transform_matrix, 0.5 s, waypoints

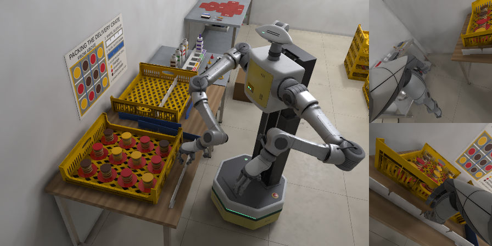R 630 155 851, 8 -6 -100, 78 -62 10, 15, tips 16 35 134, 26 67 135, 6 66 135, -11 44 71. L 506 523 1030, 0 0 -100, -99 -17 0, 104, tips 9 10 133, 25 -112 135, 6 -113 135, -11 -113 131. Base. Camera 1105 1173 2032, -32 -71 -63, -92 40 2
right matrix: 0.624 0.778 0.076 0.630 0.781 -0.621 -0.063 0.155 -0.002 0.099 -0.995 0.851; gripper: 0.015; thumb: 0.016 0.035 0.134; index: 0.026 0.067 0.135; middle: 0.006 0.066 0.135; ring: -0.011 0.044 0.071
left matrix: 0.172 -0.985 -0.002 0.506 -0.985 -0.172 0.000 0.523 0.000 0.002 -1.000 1.030; gripper: 0.104; thumb: 0.009 0.010 0.133; index: 0.025 -0.112 0.135; middle: 0.006 -0.113 0.135; ring: -0.011 -0.113 0.131
base: 0.000 0.000 0.000

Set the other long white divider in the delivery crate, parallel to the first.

right matrix: 0.639 0.765 0.078 0.629 0.769 -0.636 -0.064 0.157 0.001 0.101 -0.995 0.801; thumb: 0.016 0.034 0.134; middle: 0.006 0.065 0.135; ring: -0.011 0.044 0.070
left matrix: 0.172 -0.985 -0.001 0.506 -0.985 -0.172 -0.001 0.522 0.001 0.002 -1.000 1.030
